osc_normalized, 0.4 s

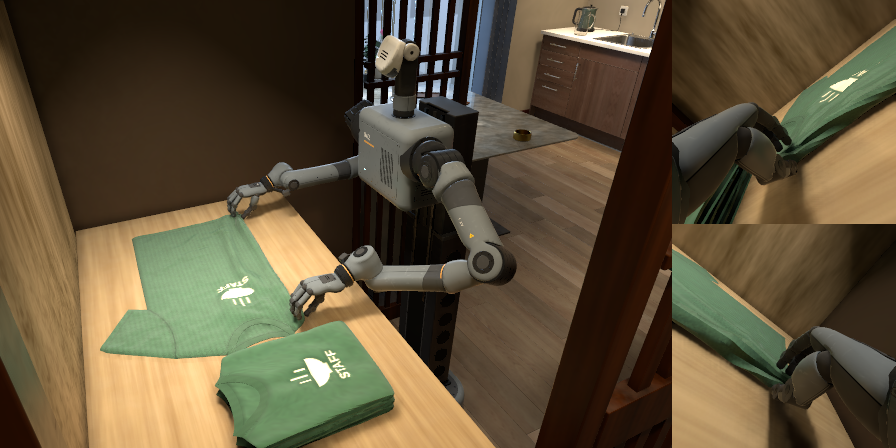R 458 -419 28, 50 -1 -86, 86 -2 50, 24, tips 16 27 124, 25 67 125, 6 67 124, -14 67 121. L 468 183 27, 50 -1 -87, -87 2 -50, 24, tips 17 -27 124, 25 -66 125, 6 -67 125, -14 -67 121. Base. Camera 870 1205 935, -38 -77 -50, -89 45 -1

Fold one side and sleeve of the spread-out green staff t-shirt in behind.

[-0.006, -0.002, -0.001, 0.000, 0.000, 0.000, 0.39, -0.001, -0.019, 0.000, 0.002, 0.017, 0.000, 0.000, 0.022, 0.000, -0.002, 0.019, 0.000, -0.007, 0.004, 0.000, 0.000, 0.000, 0.000, 0.36, 0.000, 0.026, -0.001, 0.001, -0.017, 0.000, 0.000, -0.017, 0.000, -0.002, -0.026, 0.000, 0.000, 0.000, 0.000]
